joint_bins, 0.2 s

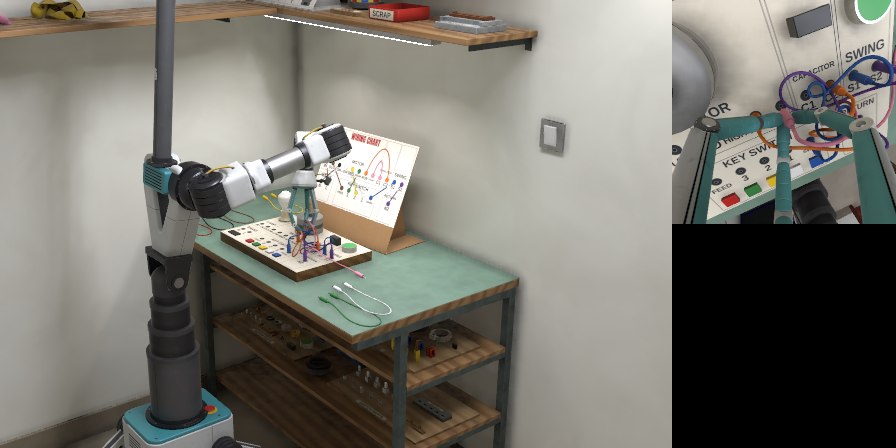R joints 113 13 -115 81 -65 89 20, 499 -2 898, -20 -21 -96, -73 -63 28, 4, tips 0 -7 198, 11 9 200, -4 1 198. Torso joints 281. Base. Camera -1109 -2290 1935, 57 75 -34, 79 -61 0

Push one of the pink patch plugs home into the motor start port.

127 129 127 129 126 126 128 6 128 128 128 128 128 128 128 128 128 128 128 128 128
